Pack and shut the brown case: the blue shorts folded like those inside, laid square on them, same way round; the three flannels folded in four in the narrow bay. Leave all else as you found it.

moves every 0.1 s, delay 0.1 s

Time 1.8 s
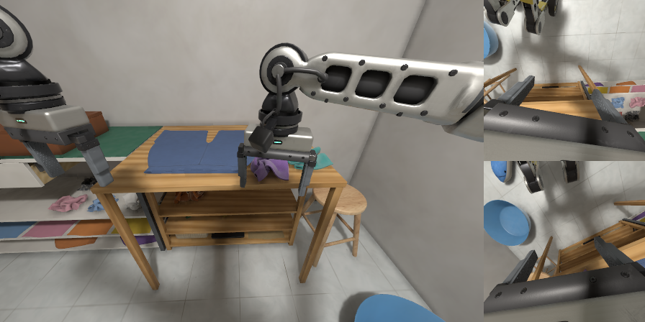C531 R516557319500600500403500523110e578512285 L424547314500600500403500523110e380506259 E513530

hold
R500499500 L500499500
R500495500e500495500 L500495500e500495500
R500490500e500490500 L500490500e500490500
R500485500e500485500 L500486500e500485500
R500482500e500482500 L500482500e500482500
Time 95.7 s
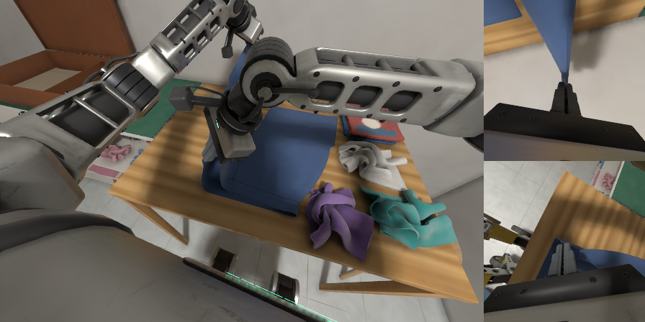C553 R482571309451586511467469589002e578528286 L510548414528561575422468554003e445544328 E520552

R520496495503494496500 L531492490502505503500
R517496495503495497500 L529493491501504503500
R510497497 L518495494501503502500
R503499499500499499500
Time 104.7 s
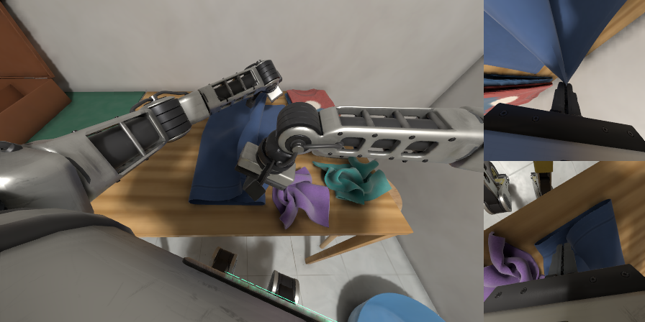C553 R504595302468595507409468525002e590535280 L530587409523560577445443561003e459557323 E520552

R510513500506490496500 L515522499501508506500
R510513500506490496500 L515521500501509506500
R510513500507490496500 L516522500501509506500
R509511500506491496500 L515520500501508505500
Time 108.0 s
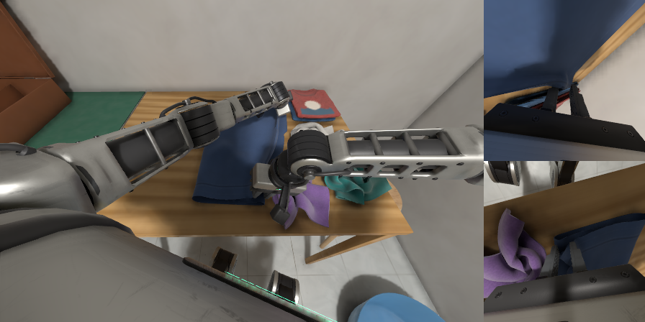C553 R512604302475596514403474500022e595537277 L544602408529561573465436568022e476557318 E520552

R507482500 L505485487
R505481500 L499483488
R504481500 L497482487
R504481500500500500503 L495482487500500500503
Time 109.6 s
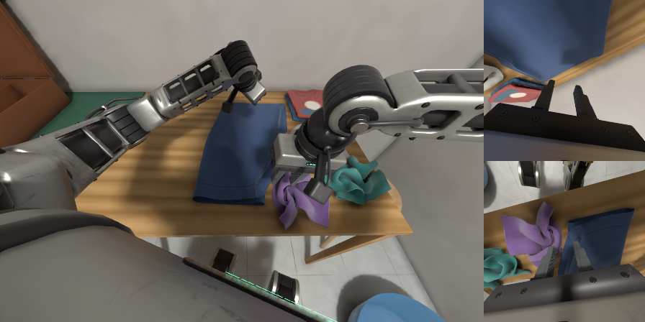C553 R524582300485598511401484500036e601521272 L506576380516574566430462560038e433561321 E520552

R508491499500500497500 L464487482493489495500
R508491499500500497500 L464487482493490495500
R507491499499500497500 L464487483493490495500
R507491499499500497500 L464489482493489495503
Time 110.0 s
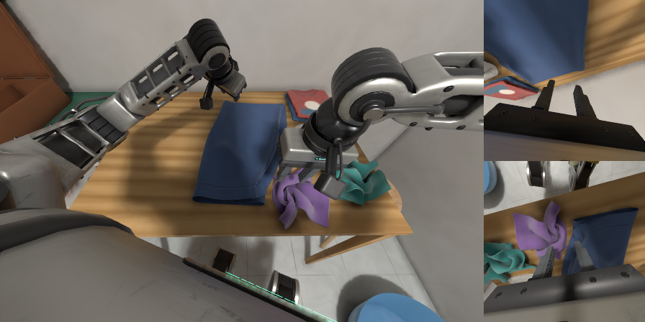C553 R527578299489599510401489500039e602518271 L490570372512579560418473551038e422559318 E520552

R509493498499500498500 L466493478493488495500e475494490
R511495497499500498500 L467498474493487496500e471490488
R512496498500500497500 L468501472492487496500e468483486
R511496498 L468501472492487496500e465478483
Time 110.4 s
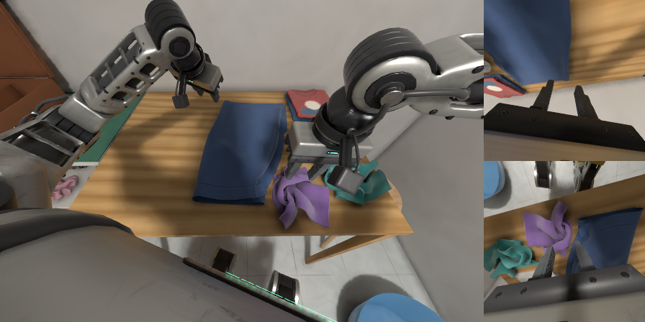C553 R531575298492599508400492500039e603516269 L474567362507584554409484537041e411556313 E520552

R511496498500500498500 L467502472492487496500e468481480
R512496498500500497500 L468501472492487496500e469484477
R512496498500500497500 L468501472492488496500e471484474
R512495497500500498500 L468501472492488496500e469478469
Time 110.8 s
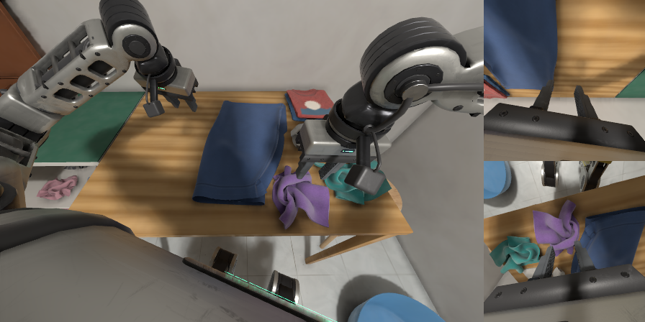C553 R536573298496600509400496500039e606514266 L460567349503589545402492520041e396548304 E520552

R512495497500500498500 L468502472492487496500e467467463
R511496498500500498500 L471501473493488497500e471457461
R507498499 L483500483495493498500
R502499500500500499500 L495500495
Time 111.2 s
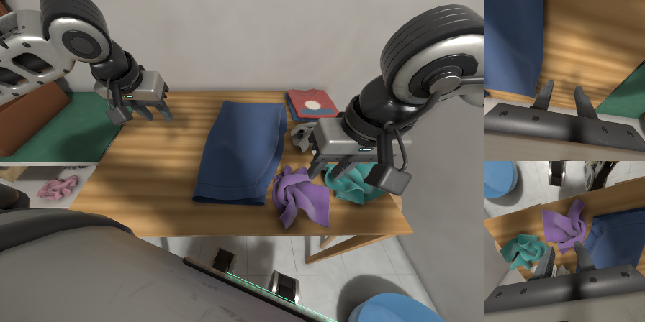C553 R541571297499600509400499500039e608513263 L447568339500593537400499504041e382533288 E520552

hold
hold
B500500501
B500500509
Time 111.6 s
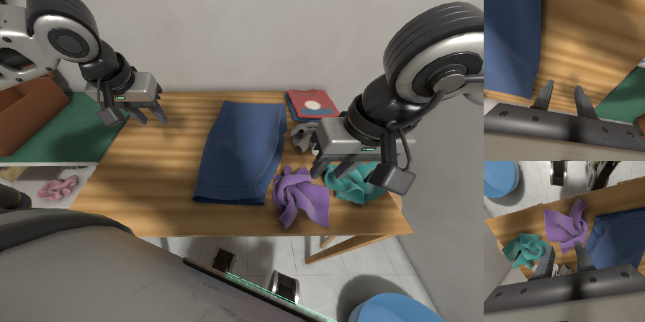C553 R542570296500600509400500500039e608513263 L445568336500594534400500500041e381531286 E520552

B500500524
R499500500 L499500500 B500500540
L499500500500499500500 B500500553
L499500499 B500500562
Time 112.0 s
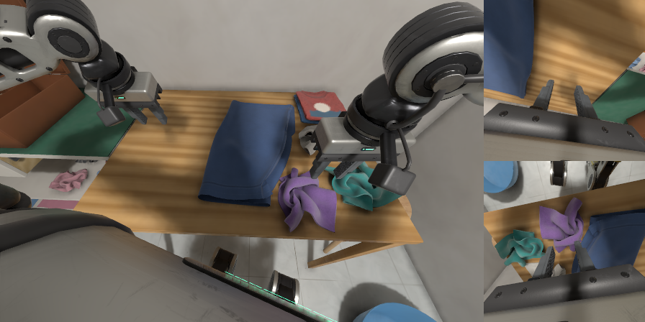C553 R542570296500600509400500500039e608513263 L444568336500594534400500500041e381530286 E520552

B500500566
R499500500 B500500565
B500500559
B500500549
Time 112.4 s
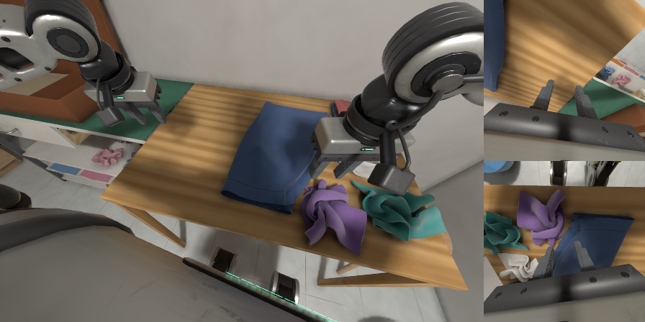C553 R542570296500600509400500500039e608513263 L444568336500594534400500499041e381530286 E520552

R501500500 B500500536
B500500521
L501500501
R501500500
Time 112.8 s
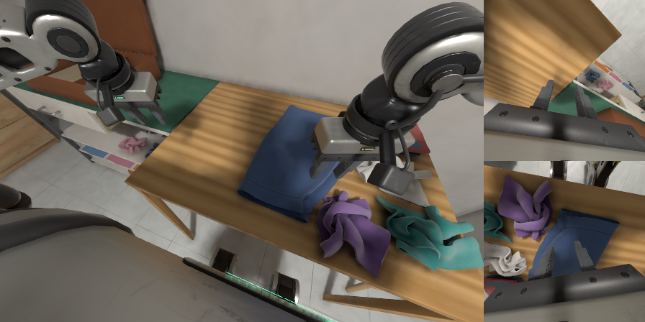C553 R542570296500600509400500500039e608513263 L444568336500594534400500500041e381530286 E520552

hold
hold
hold
E494501
E473505
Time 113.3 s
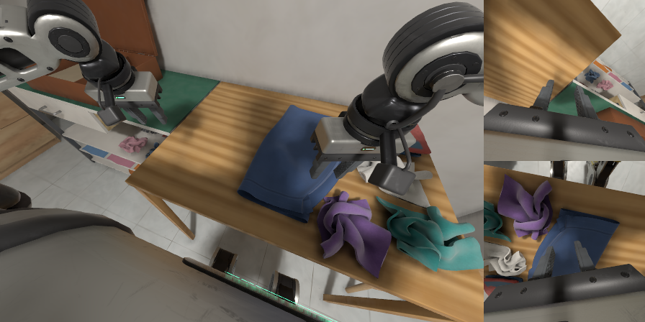C553 R542570297500600509400500500039e608513263 L445568336500594534400500499041e381531286 E520552

E449509
E434511
E442510
hold
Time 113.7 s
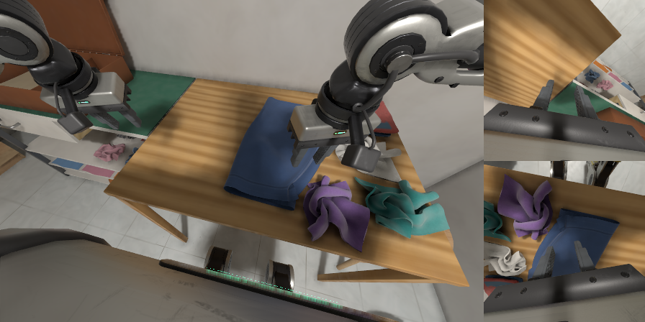C554 R531570303499600509402500483039e601512282 L428567325494594533402500482041e374531266 E510554

hold
hold
hold
hold
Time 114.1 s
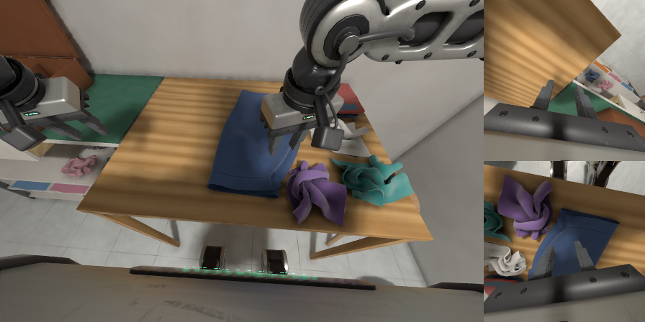C556 R522570307498600508404500471039e595512294 L417567316490594532404500470041e371530250 E503555

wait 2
R500503499499507501503 L508503499499507501500
R500505498498513502505 L516506498498513502503
R500506498497515502500 L518508497498515502500
R500507497497516502500 L518508497498516502500
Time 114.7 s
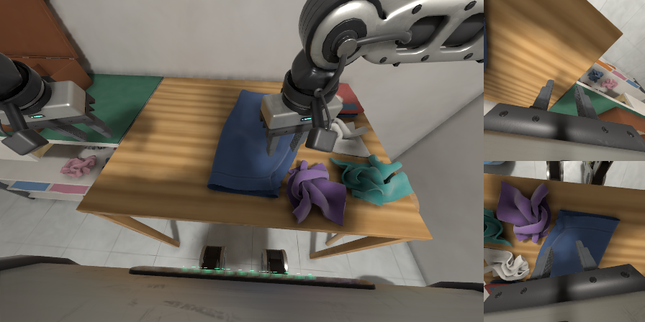C556 R522570306497600508403499478044e595513294 L419568316491594532403499477041e371533253 E503555

R500507497497516502500 L518507497498516502500
R500506498497516502504 L518507498498516502504
R499505498497516502500 L517507497498516502500
R499506498497515502500 L517507497498515502500
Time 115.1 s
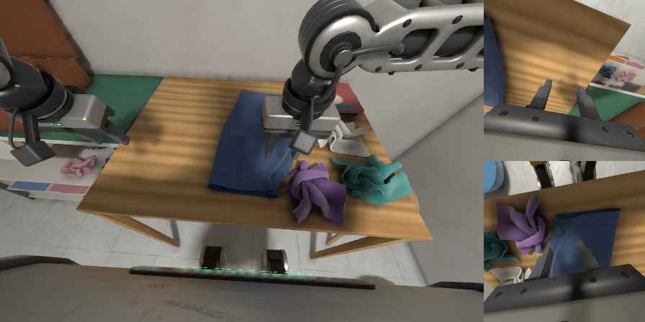C556 R522573305496600504400495502048e596514294 L427571314496595531400495501048e373540258 E503555

R500506498497515502500 L518507497498515502500
R500506498497515502503 L518508497498516502503
R500506497498515502500e503501498 L518507497498516502500
R500506497498515502500e503500498 L517507497498515502500
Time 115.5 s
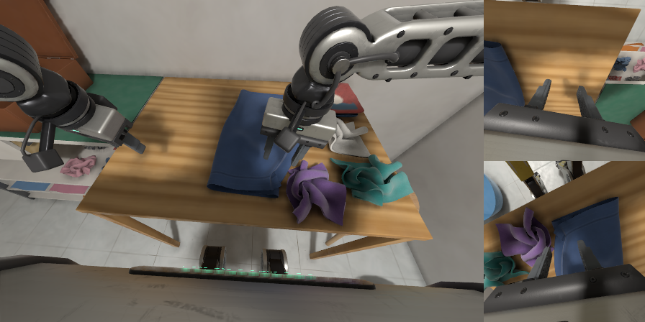C556 R521576304493600500404493529051e597516294 L436575313500596528405492529051e376546264 E503555

R499506498497516502500 L518507497498515502500
R499506498497516503504 L518508497498515502504e509507514
R500506498497515502500 L517508497498516502500e508505513
R500506498497515502500 L517507497498516502500e509502514
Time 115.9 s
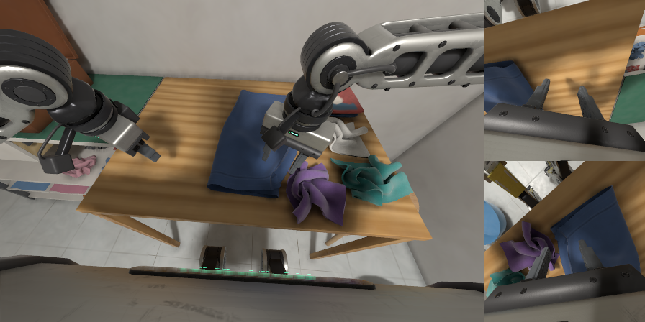C556 R521579303489599499415491551055e598517293 L444578311503597525414490551055e381551271 E503555

R499506498498515502500 L517507497498515502500e508500514
R499506498498515502504 L518507497498515502504e507499514
R499506498497516502500 L518507496498516502500
R500506498497516502500 L517507496498516502500
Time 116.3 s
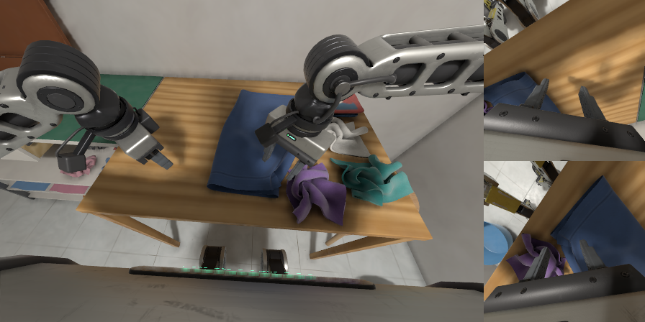C556 R521581302486599498427491568059e599519292 L451581310505598521427489568059e384551277 E503555

R500506498497515502500 L517507497498515502500e511503514
R499506498497515503504 L517507497499515502504e510498514
R498508498498515504500 L519509496499515500500e509501511
R497510498499515504500 L521510495499516498500
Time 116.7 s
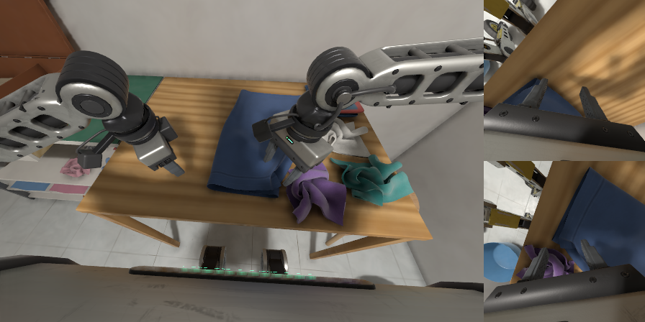C556 R521584302482598497446493584063e601521291 L459584309506598517446489584063e389552283 E503555

R496511498499515504500 L521511495499516498500
R496512498499515504504 L521511495500516498503
R497512499499515505500 L521511495500516498500
R497511499499515505500 L521511495499515498500
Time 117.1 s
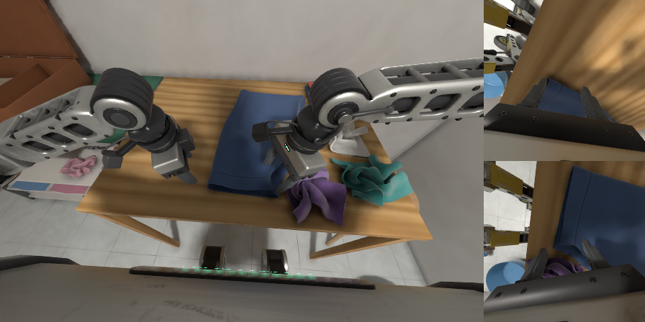C556 R519589301475597500471492595067e603525290 L469589306513598513471491595066e394556287 E503555

R497511498499516504500e503505498 L521512495499515498500
R496511498499516504503 L520511495500516497504
R496511498499515505500 L520511494500516497500
R497510499500514504500 L519510495500514498500
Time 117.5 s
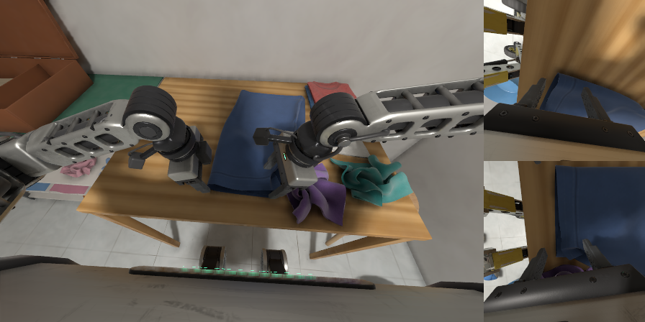C556 R517595300469595506495492600070e605529289 L478595304519598508495493600070e399560290 E503555

R499506500500508502500 L512506497500509499500
L504502499
hold
R500500500500500500500
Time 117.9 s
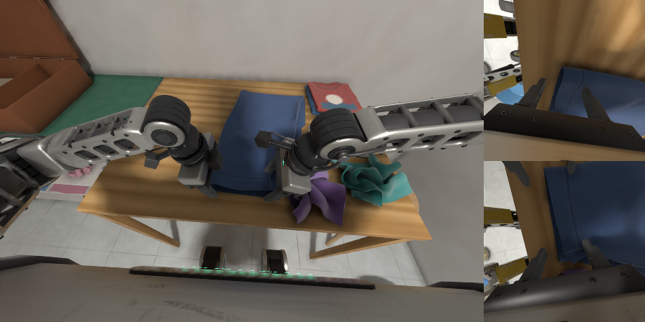C556 R517598300467594509508493599070e605532288 L484598302521598505509493599070e403562291 E503555

R500501500 L500501500
R499505500 L500505500
R498509500 L500509501
R498511501 L500511501
R498511501 L500512500
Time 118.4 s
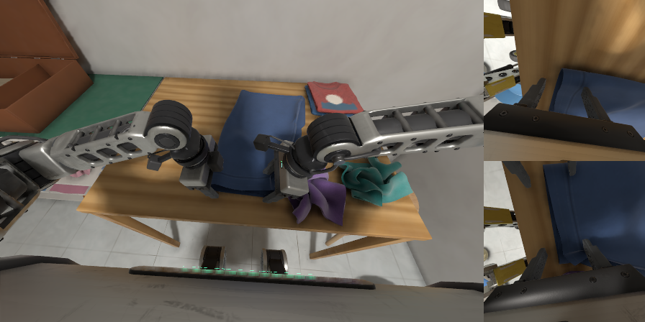C556 R516600300467594509508493599070e605533289 L484600303521598505509493599070e402563291 E503555

R498511501 L500512501
R498510501 L500511501
R499507500 L500506501
hold
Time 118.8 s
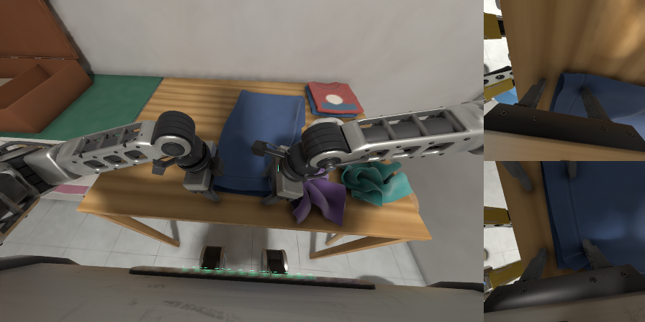C556 R515605300467594509508493599070e604536289 L484605303521598505509493599069e402565289 E503555

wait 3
L500501500
R500501500 L500502500
L500503499
R500501500 L500503500
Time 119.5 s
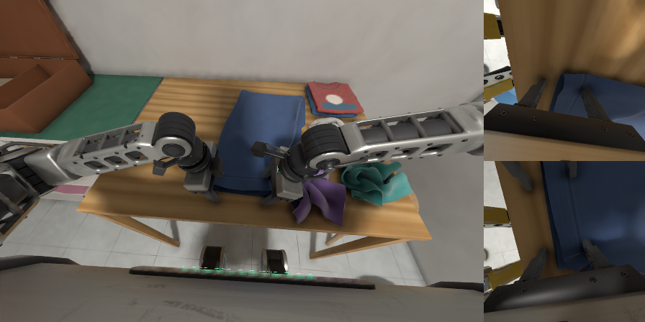C556 R515605300467594510508493599070e604537289 L484606303521598505509493599069e402565289 E503555

R500501500 L500503500
R500502500 L500503500
L500504500
hold
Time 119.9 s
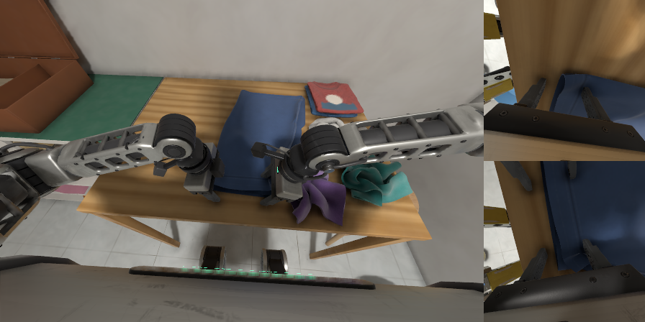C556 R515606300467594510508493599070e604537290 L484606303521598505509493599069e402565289 E503555

L500504500500500500500
hold
hold
R500500502500500500489 L500503501501500500489
